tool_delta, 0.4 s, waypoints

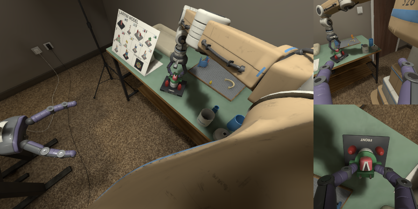R 114 545 559, -1 100 1, -93 -2 37, 33, tips 0 -25 146, 0 25 146. L -234 326 135, 92 28 29, 29 4 -96, 126, tips 0 75 146, 0 -74 147. Base. Camera 667, 0 84 54, 100 0 0

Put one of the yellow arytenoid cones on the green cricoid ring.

R501500485501501500503t500498500i500501500 L500499500500500500500 B500500500
